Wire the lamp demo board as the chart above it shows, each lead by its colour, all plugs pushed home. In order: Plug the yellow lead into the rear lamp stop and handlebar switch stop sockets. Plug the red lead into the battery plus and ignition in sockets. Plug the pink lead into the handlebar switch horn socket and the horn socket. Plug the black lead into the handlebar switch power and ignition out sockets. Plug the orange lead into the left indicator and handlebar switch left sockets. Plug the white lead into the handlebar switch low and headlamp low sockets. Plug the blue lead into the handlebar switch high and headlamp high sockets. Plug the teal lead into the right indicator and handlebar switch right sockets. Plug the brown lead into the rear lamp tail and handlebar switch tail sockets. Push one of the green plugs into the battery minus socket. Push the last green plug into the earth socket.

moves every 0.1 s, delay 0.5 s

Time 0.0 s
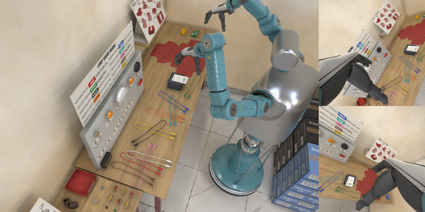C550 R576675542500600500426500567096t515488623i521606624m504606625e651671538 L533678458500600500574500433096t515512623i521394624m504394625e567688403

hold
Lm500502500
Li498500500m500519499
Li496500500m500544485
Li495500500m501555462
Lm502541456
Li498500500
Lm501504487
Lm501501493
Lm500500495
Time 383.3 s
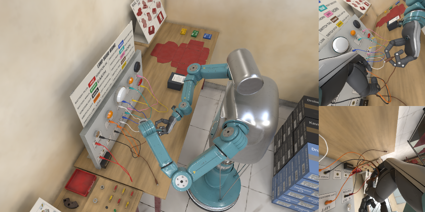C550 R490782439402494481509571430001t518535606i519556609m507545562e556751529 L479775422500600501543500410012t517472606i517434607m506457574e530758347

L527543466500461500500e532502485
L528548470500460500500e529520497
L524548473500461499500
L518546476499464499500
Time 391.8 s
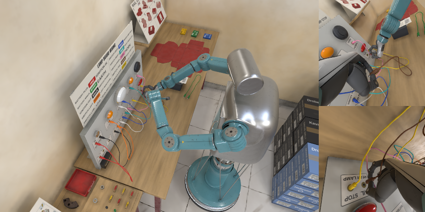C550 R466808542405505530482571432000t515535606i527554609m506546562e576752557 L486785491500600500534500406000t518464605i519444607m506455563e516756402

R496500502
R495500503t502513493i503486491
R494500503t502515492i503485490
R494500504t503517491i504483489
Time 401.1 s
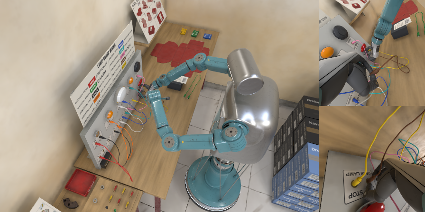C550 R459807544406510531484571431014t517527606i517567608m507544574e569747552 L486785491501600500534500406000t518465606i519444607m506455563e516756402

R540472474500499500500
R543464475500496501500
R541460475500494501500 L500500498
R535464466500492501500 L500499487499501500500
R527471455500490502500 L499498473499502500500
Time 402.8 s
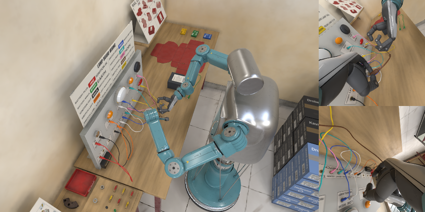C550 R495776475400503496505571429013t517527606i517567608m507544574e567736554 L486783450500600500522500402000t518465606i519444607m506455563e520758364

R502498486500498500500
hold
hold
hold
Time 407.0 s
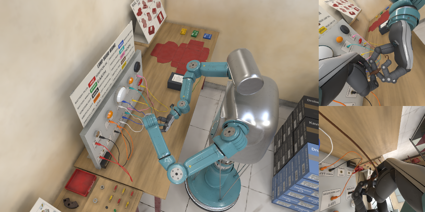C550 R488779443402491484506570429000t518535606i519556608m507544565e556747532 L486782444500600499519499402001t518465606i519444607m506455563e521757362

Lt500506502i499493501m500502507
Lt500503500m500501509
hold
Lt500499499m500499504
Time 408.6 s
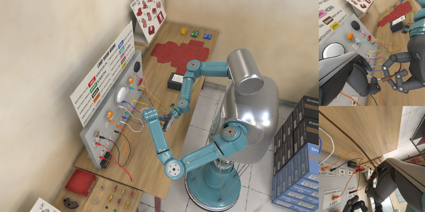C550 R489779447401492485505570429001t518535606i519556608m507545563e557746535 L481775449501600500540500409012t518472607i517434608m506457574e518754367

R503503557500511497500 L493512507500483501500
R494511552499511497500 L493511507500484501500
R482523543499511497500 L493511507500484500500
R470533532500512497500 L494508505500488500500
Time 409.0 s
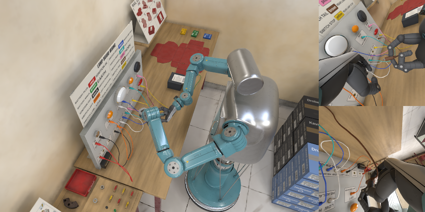C550 R492778469400495498498571429001t518535606i519556608m507545563e565743549 L478779452500600500558500419012t518472607i517434608m506457574e518756370

R463538521500512497500 L497504502500494501500
R461539515499510497500
R459538514499509497500
R458532514500507498500e481512470 L500500500
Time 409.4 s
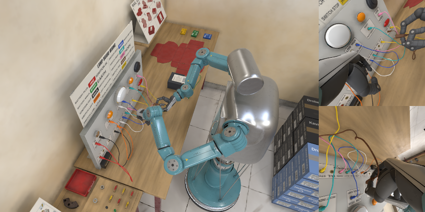C550 R489784492401500514490570430001t518535606i519556608m507545563e574743558 L475784455500600500577500436012t518472607i517434608m506457574e518759375

R460524513500504498500
R465515511
R473507508t502519488i504481487
R483502505
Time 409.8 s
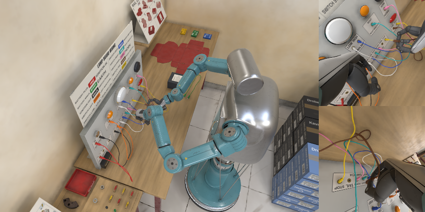C550 R473800501405504529482571431001t518535606i519556608m507545563e568752549 L475785455499600500580500440012t518472607i517434608m506457574e518760376

R492500502
hold
hold
hold
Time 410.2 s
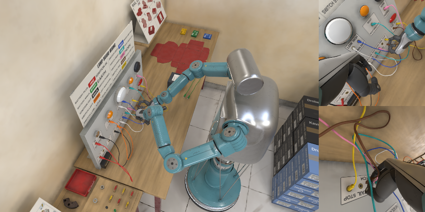C550 R458808506406506533481571432001t518535606i519556608m507545563e562754538 L474785455499600500580500440012t518472607i517434608m506457574e518760376

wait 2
R496500501
R493500502500499500500
R493500502500498500500
R494500502
R495500502
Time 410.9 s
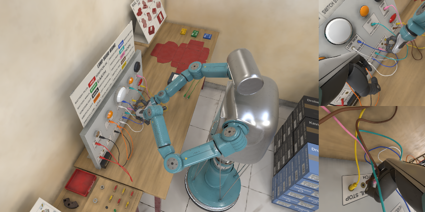C550 R456808506406506533481571432001t518535606i519556608m507545563e561753537 L474785455499600500580500440012t518472607i517434608m506457574e518760376

R495500502
R495500502
R495500501
R495500502
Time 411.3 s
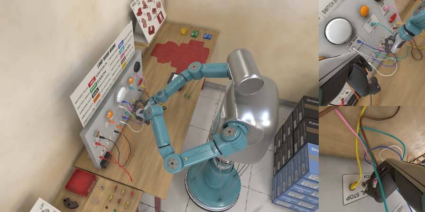C550 R453808507405506531482571432001t518535606i519556608m507545563e559753535 L474785455499600500580500440012t518472607i517434608m506457574e518760376

R495500503
R494500504
R493500504
R492500505
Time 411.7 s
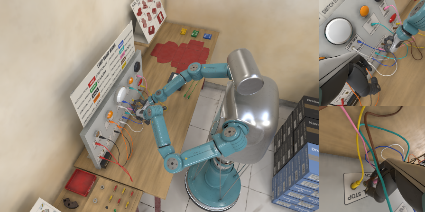C550 R452808508405506531482571432001t518535606i519556608m507545563e558753533 L475785455499600500580500440012t518472607i517434608m506457574e518760376

R491500505
R490500506
R491500505500500500500
R492500505
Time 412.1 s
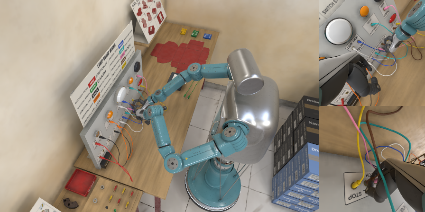C550 R451808508405506531482571432001t518535606i519556608m507545563e558753532 L475785455499600500580501440012t518472607i517434608m506457574e518760376

hold
hold
R496501503
R498500501
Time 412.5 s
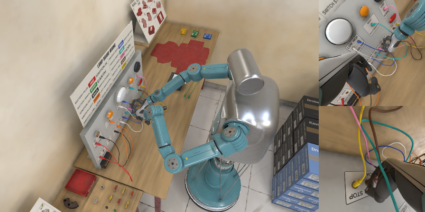C550 R449808508405506531483571431001t518535605i519557608m507545563e557752531 L475785455499600500580501440012t518472607i517434608m506457574e518760376

R500500500
R501500499
hold
hold
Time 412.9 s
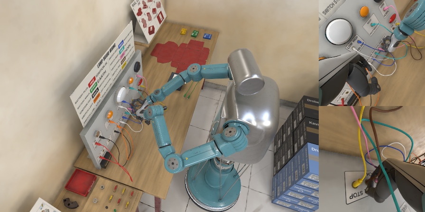C550 R449808508405506530483571431001t518535605i519556608m507545563e557752531 L475785455499600500580501440012t518472607i517434608m506457574e518760376

hold
hold
hold
R501500498
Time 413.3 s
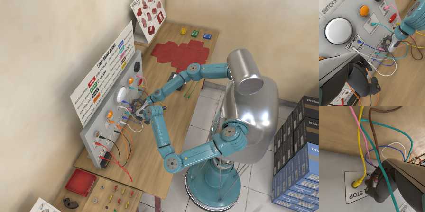C550 R449808508405506531482571432001t518535606i519556608m507545563e557752532 L474785455499600500580500440012t518472607i517434608m506457574e518760376

hold
hold
Rt502518490i504483488m500500501
Rt501509496i502493494m500499505
Rt500497499i500506498m499501507
Rt500493500i499510499m499499509
Rt499492501i498511500m500499509
Rt499493501
Rt500498500m500500505
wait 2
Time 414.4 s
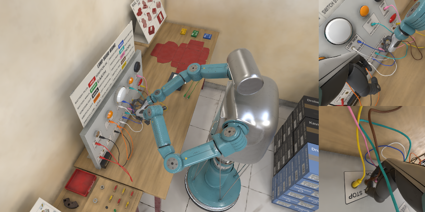C550 R450807508405506531482571431004t518533606i519559607m506545568e558752532 L474785455499600500580500440012t518472607i517434608m506457574e518760376

hold
R506497495
R517493486
R530487478i500499500m500500499 L506500504500499499500
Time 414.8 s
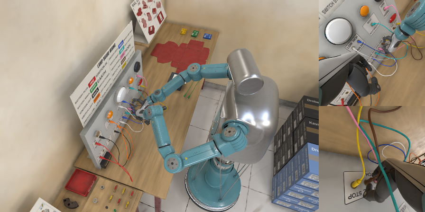C550 R450808508405506531482571431014t517527606i517568608m506543577e558752532 L474785455499600500580500440012t518472607i517434608m506457574e518760376

R541481472499500500500 L517499510499498498500
R548475477498500498500m500500498 L529499518498497497500
R553472487497499495500i500499500e514476533 L538500524497496496500
R551472506496499493500 L544502528497495495500
R545475529496499491500m500500499 L548505530496494495500e501504535
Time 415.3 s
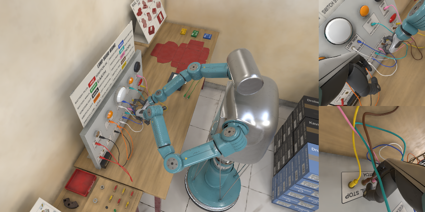C550 R455806504405506531483571432014t518527606i517568608m506543577e560751538 L475785455500600500580500440012t518472607i517434608m506457574e518760376

R540479545496498491500 L547508529496494495500
R536481553497498491500 L542512527497495494500
R533482553497498490500 L534514522498496495500e504501525
R529483549497498489500 L524512515498497497500e499494515
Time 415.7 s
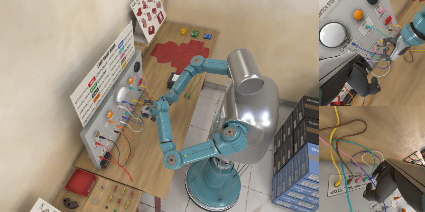C550 R476795496405512529487569429013t518527606i517567608m506543575e567743552 L488785464505600497583494444012t518472607i517434608m506457574e518763386

R524486541498498491500 L514508508499498498500e498494508
R518489532499499493500 L506504503e499497503
R511493520
R503497509500500498500 L500500500
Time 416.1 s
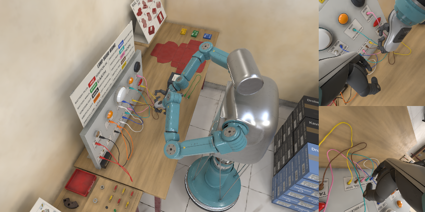C550 R493787515407526526498567426013t518527606i517567608m506543574e585727569 L508789476513599493586485452012t518472607i517434608m506457574e520764400

R500500503
hold
hold
hold
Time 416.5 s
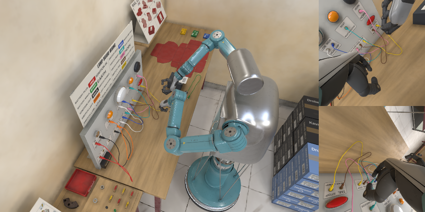C550 R503782530410537522508564424013t518527606i517567608m506543574e596715573 L513792479515598492587483454012t518472607i517434608m506457574e520763402

hold
R499500501
hold
hold
hold
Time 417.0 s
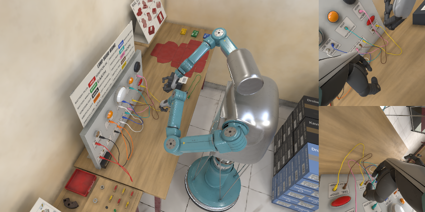C550 R504782532410538522509564424013t518527606i517567608m506543574e596714573 L513792479516598492587483454012t518472607i517434608m506457574e520763402

B499497500
B498489500
B497478500
R501500503 B496467500
B495458500
B494450500
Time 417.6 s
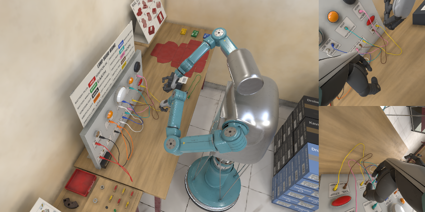C550 R503782532410538522509564424013t518527606i517567608m506543574e596714574 L513792479516598492587483454012t518472607i517434608m506457574e520763402

B493443500
B492439500
B492438500
B492438500
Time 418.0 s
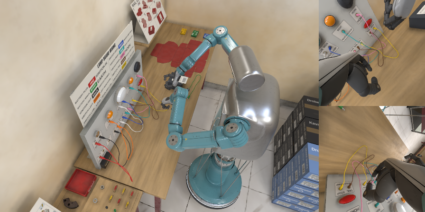C550 R508781542410538522509565424013t518527606i517567608m506543574e602714586 L518792489516598493587483454012t518472607i517434608m506457574e526763414

B492440501
B493444501
B494451500
B495459500
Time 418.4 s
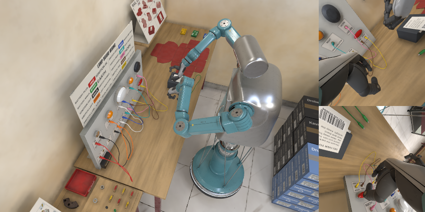C550 R520781566410538522508564424013t518527606i517567608m506543574e614714610 L530792513516598492587483454012t518472607i517434608m506457574e538763439

B496468500
B497478500
B498489500
hold
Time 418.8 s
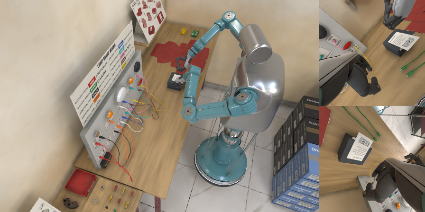C550 R531781590410538522509564424013t518527606i517567608m506543574e625714634 L541792537515598492587483454012t518472607i517434608m506457574e549763462

hold
hold
hold
hold
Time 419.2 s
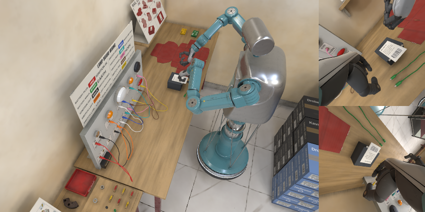C550 R537781602410538522509564424013t518527606i517567608m506543574e630714643 L547792549515598492587483454012t518472607i517434608m506457574e554763471

hold
L500502500
L500512501e499500497
L501524501e499500494
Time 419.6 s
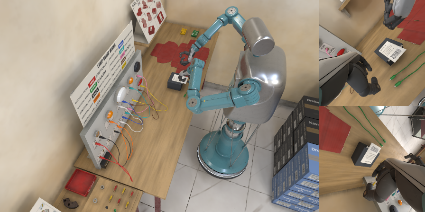C550 R537781601410538522509564424013t518527606i517567608m506543574e630714643 L547792548516598492587483454012t518472607i517434608m506457574e553763471

L501533501e503506494
L501538501e507512495
L502540502
L501541502
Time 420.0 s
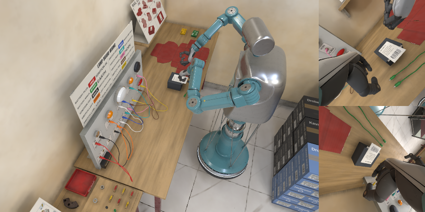C550 R537781601410538522509564424013t518527606i517567608m506543574e630714643 L547793548516598492587483454012t518472607i517434608m506457574e553763471

L501541502500499500500
L501540502
L501535501
L501531500
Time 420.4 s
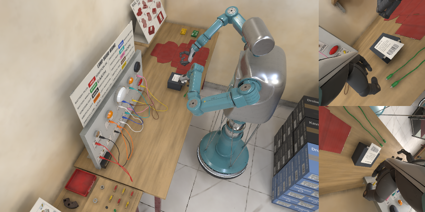C550 R537781601410538522509564424013t518527606i517567608m506543574e630714643 L547807549516598492587482454012t518472607i517434608m506457574e556767469

L501524500
L500517500e502503501
L500509500
L500503500
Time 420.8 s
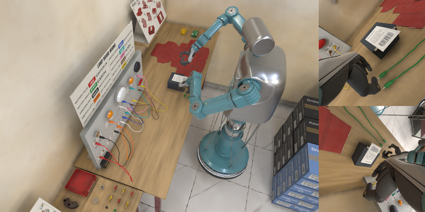C550 R537781601410538522509564424013t518527606i517567608m506543574e630714643 L548825550516598492588482455012t518472607i517434608m506457574e561773469

hold
hold
Lt500495500i500503502
Li500503501
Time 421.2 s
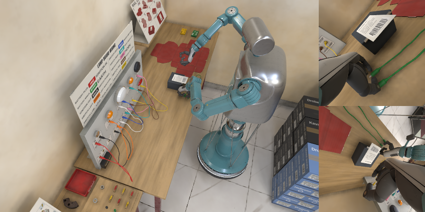C550 R537781601410538522509564424013t518527606i517567608m506543574e630714643 L548833550516598492588483455012t518472607i518435607m506457574e562775469

Li500504501
Lt500497500i500504501
Li500504501
Lt500498500i500504501
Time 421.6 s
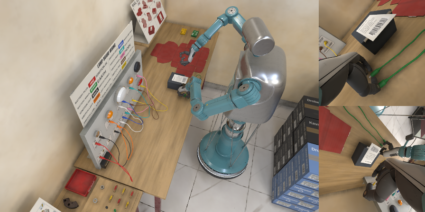C550 R537781601410538522509564424013t518527606i517567608m506543574e630714643 L548833550515599493588483455011t517472606i518435607m506457574e562775469

Lt500503500i500504501
Li500504501
Lt500499499i500500499
Lt501495498i501502498m500500498
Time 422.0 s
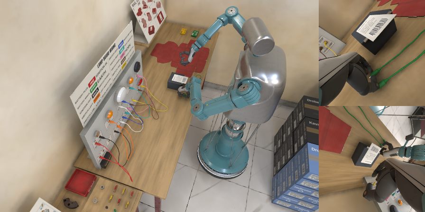C550 R537781601410538522509564424013t518527606i517567608m506543574e630714643 L548834550515599493588483455004t517467607i518440607m506457574e562775469

Lt501492497i501504497m500500497
Lm500500497
L501497500t500493497i501506497m500500497
L501490500m500500497
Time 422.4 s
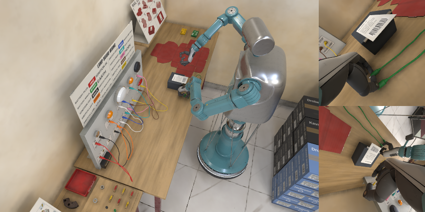C550 R537781601410538522509564424013t518527606i517567608m506543574e630714643 L548834550515599493588483455003t517469607i519445608m506457574e562775469

L500478500500501500500i501507497m500500497
L500467500500504501500m500500497
R501498494 L500458500501510502500
R502495482 L500450501502517502500m500500497e482477492
